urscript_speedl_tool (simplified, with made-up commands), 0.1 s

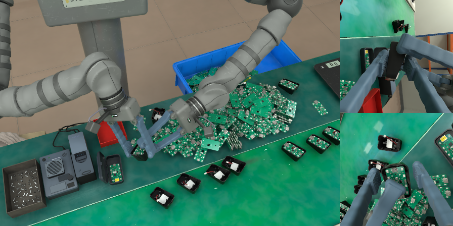R -59 795 431, 36 86 -37, -85 47 26, 58. L -42 802 447, -77 28 -58, -41 -90 12, 27. Camera 940, 2 82 58, 100 -3 0

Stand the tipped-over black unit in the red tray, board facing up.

right: speedl(in_tool([0.000, 0.000, 0.000, 0.00, 0.00, 0.00]), a=5)
right: rq_move(189)
left: speedl(in_tool([0.000, 0.000, 0.000, 0.00, 0.00, 0.00]), a=5)
left: rq_move(222)
